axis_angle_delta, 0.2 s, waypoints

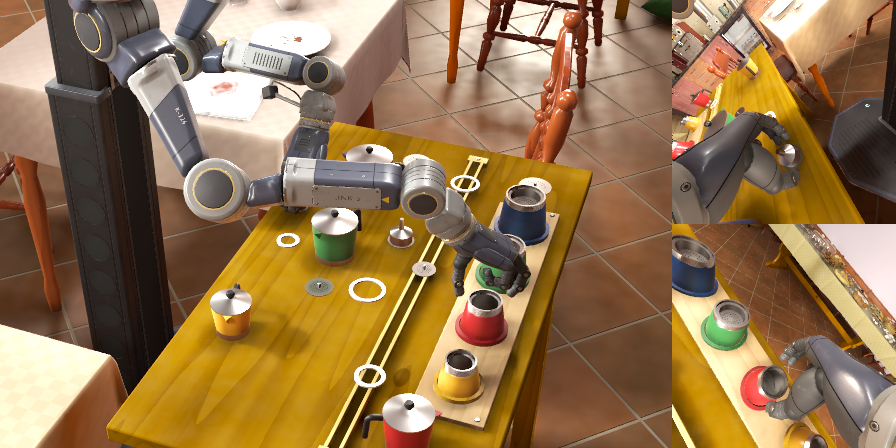R 667 -153 96, -1 0 -100, 90 44 0, 66, tips 15 6 124, 23 87 125, 6 87 125, -10 40 66, -21 39 60. L 246 76 20, 0 0 -100, -2 100 0, 48, tips 15 -16 124, 24 -78 125, 6 -79 125, -10 -40 66, -21 -39 60. Base. Camera 908 -1452 1159, -29 76 -59, 93 36 0

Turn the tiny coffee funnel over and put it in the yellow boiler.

right gripper: 6.6; thumb: 0.0 0.0 0.0; index: 0.0 0.1 0.0; middle: 0.0 0.0 0.0; ring: 0.0 0.0 0.0; little: 0.0 0.0 0.0
left position: 0.0 0.0 0.0; rotation: 0.13 -0.99 0.05 0.1; gripper: 4.3; thumb: 0.0 -0.4 0.0; index: 0.0 0.4 0.0; middle: 0.0 0.4 0.0; ring: 0.0 0.0 0.0; little: 0.0 0.0 0.0
base: 0.0 0.0 0.0
